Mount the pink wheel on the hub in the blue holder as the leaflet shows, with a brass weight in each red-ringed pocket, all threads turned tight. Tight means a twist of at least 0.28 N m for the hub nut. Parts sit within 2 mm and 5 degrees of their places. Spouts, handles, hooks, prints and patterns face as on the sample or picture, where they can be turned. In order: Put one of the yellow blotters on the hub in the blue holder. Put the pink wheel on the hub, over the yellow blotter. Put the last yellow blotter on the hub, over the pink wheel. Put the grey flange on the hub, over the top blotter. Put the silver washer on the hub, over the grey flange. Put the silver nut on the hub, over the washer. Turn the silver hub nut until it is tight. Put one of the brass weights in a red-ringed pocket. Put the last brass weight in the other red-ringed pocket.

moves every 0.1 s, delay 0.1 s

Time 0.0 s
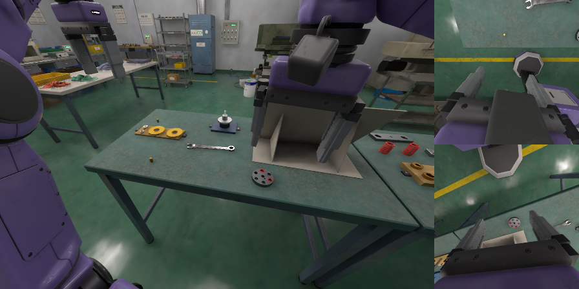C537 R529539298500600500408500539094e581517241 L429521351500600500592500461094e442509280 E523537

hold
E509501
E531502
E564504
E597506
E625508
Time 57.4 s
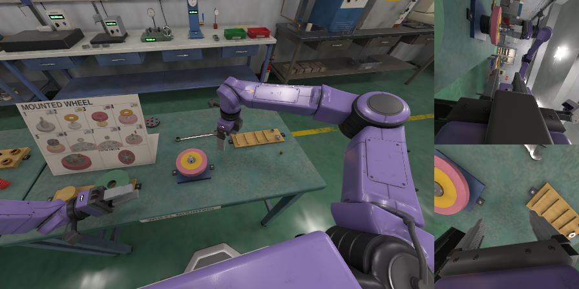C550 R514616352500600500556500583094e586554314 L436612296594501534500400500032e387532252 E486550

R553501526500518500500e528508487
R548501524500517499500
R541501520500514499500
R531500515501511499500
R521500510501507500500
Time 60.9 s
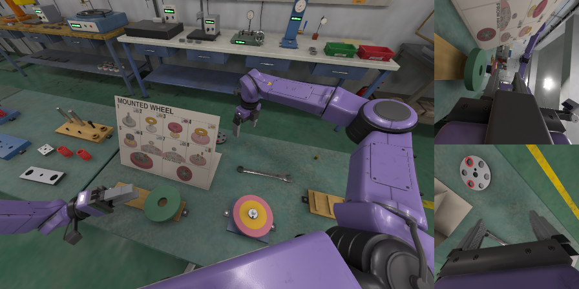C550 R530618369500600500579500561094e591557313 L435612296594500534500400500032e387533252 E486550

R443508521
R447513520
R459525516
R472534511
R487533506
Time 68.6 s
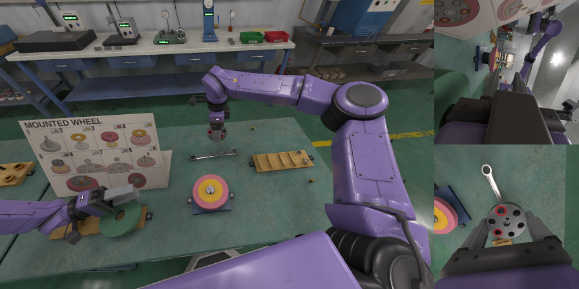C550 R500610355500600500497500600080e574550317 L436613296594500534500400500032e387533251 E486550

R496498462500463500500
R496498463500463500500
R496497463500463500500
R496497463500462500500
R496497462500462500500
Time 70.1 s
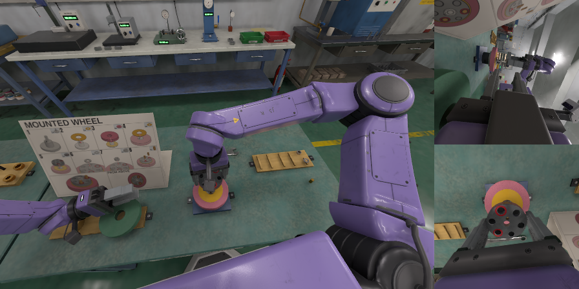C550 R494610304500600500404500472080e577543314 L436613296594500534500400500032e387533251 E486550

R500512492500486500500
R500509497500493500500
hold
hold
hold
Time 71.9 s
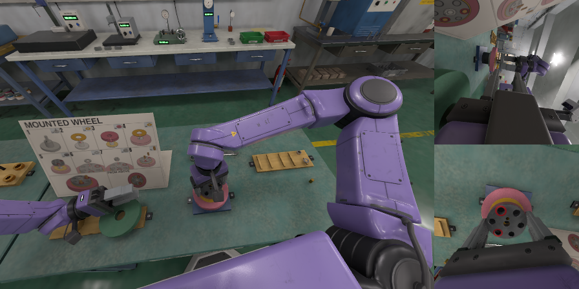C550 R494618302500600500411500455080e576546315 L436613296594500534500400500032e387533251 E486550

R501505499
R500505499
R500505499
R500505499
R501504499
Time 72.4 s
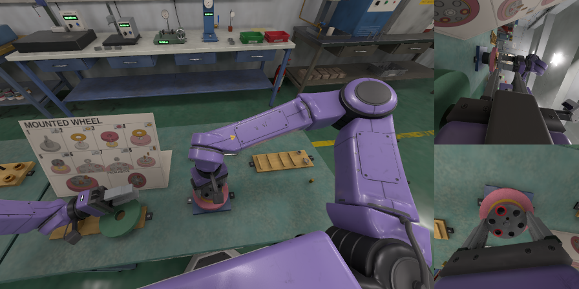C550 R494621301500600500411500455080e575547316 L436613296594500534500400500032e387533251 E486550

R501505499
R500505499
R500505499
hold
hold
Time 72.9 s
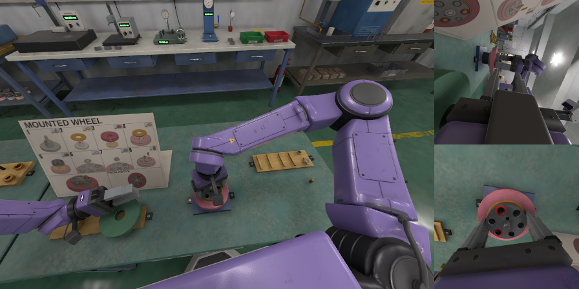C550 R494624301500600500411500455080e575548316 L436613296594500534500400500032e387533251 E486550

R500498499
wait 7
R500500499500500500514
hold
hold
hold
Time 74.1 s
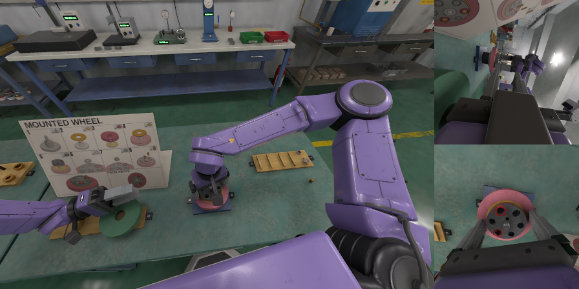C550 R494624301500600500411500455094e574548317 L436613296594500534500400500032e387533252 E486550

R501493501500501500500
R503485501500504500500
R509475503500511500500
R517471505500519500493
R528472510500528500500
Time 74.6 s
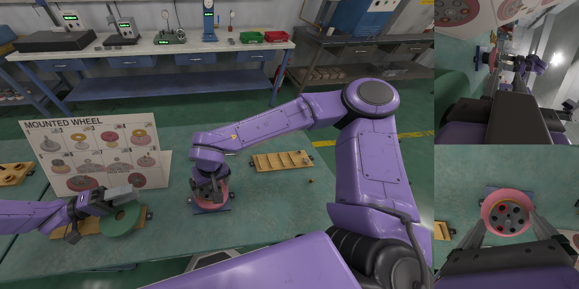C550 R496619302500600500408500460094e577546315 L436613296594500534500400500032e387533251 E486550

R537478514500533500491
R543486517500536500500
R546492518499538500496
R547496518499538499500
R547499518500538499496
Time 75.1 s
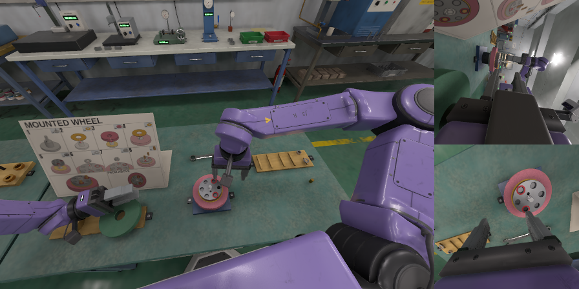C550 R512610308499600500401499511079e596546306 L436613296594500534500400500032e387533252 E486550

R547500518500537499500
R548501519500538499496
R548501518500538499500
R548501518500538499496
R548500518500537499500
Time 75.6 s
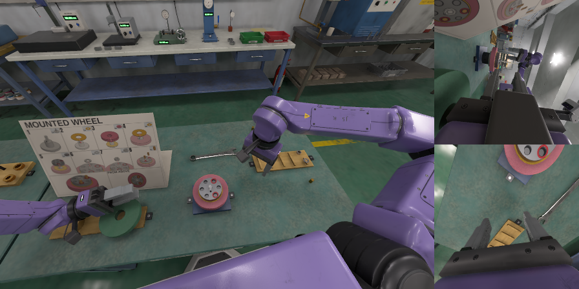C550 R534609317499600500425500566071e615555292 L436613296594500534500400500032e387533252 E486550

R548500519500538499495
R548500519500538499500
R548501519500538499496
R548501519500537499500
R548501519500538499496
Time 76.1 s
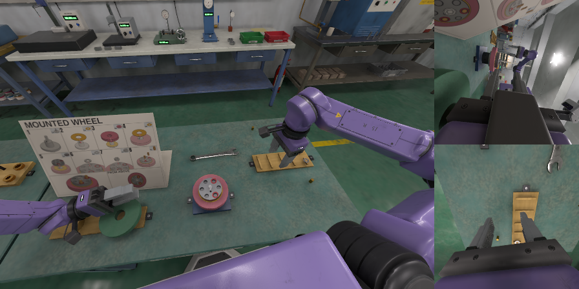C550 R556609325499600500477500597058e625567278 L436613296594500534500400500032e387533252 E486550

R549500519500538499500
R548501518500538499496
R547504518500538499500
R544509518500538499495
R541516517500538499500
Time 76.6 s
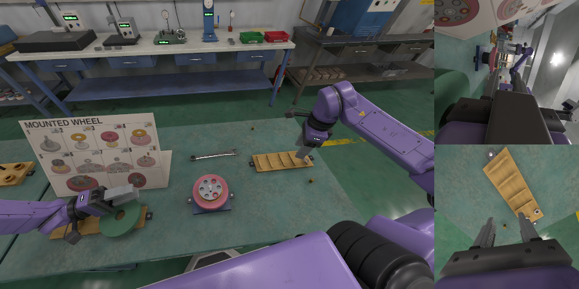C550 R578610334499600500537501593050e628576269 L436613296594500534500400500032e387533252 E486550

R538523515500537498496
R534531513500537499500
R530536511500537499497e501507492
R524538509500534499500
R519535507500529499500
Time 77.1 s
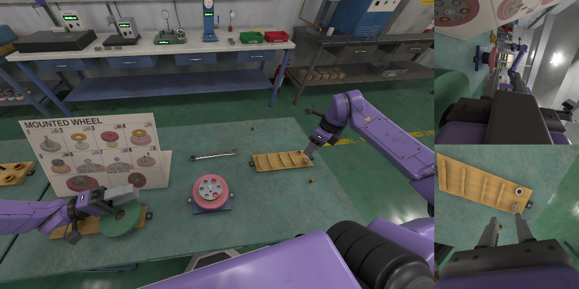C550 R595621340499600500584501555038e629580265 L436613296594500534500400500032e387533252 E486550

R512529504500520499500
R506521502501512500500
R501512500
hold
R499501500500500500500
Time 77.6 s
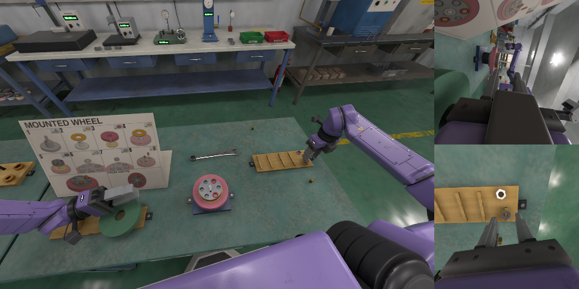C550 R600633342500600500596500527038e629582263 L436613296594500534500400500032e387533251 E486550

hold
hold
hold
hold
R500506501
R499512501
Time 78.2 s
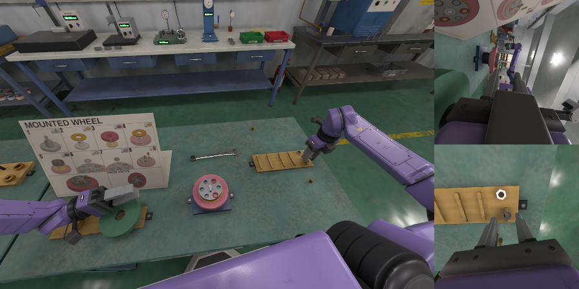C550 R600634342499600500596500527038e629582263 L436613296594500534500400500032e387533252 E486550

R499515501
R500514500
R500509500
hold
hold
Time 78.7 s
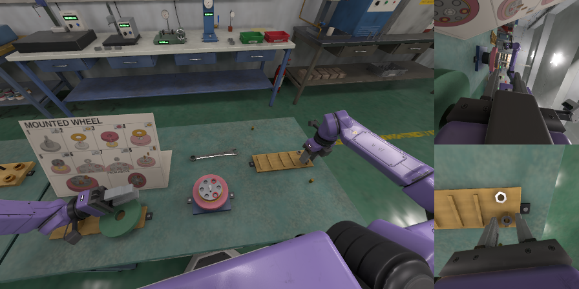C550 R600639343500600500596500527038e629582264 L436613296594500534500400500032e387533251 E486550

R500500500
R500500500500500499480
hold
hold
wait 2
R500500500500500500493
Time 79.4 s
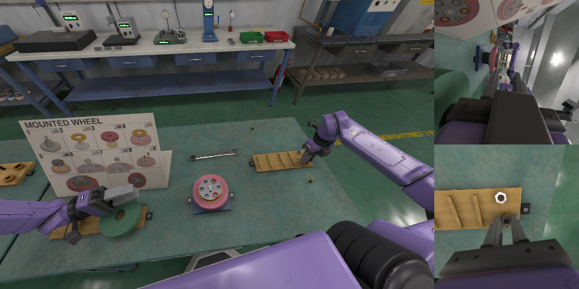C550 R600640343500600500596500527023e629582264 L436613296594500534500400500032e387533252 E486550

R500500500500500500504
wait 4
R500492499
R499482499
R493467497
R486457495
R477450491
R470449489
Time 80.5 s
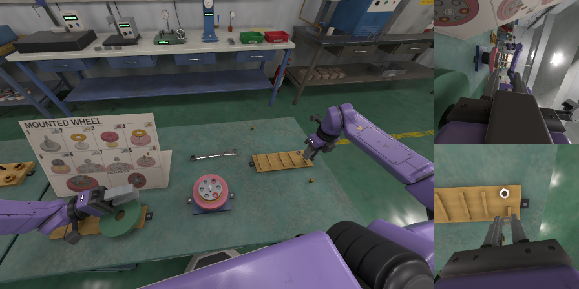C550 R598629342500600500596500527023e629581264 L436613296594500534500400500032e387533252 E486550

R462455485
R454464482
R447477479499500501500
R443487478
R441496477
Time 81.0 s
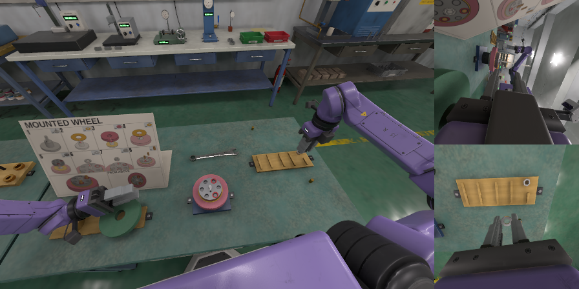C550 R579610335501600501596499527023e628576269 L436613296594500534500400500032e387533252 E486550

R440499477
R439501476
R439500476
R439501476
R439500476e472469536
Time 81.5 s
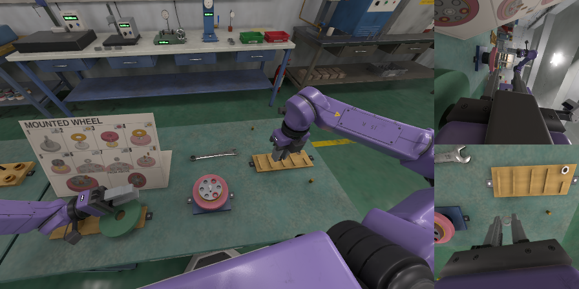C550 R552609324501600500596499527023e623563281 L436613296594500534500400500032e387533252 E486550

R439501476e466472538
R439500476
R439500476
R439501476
R439501476
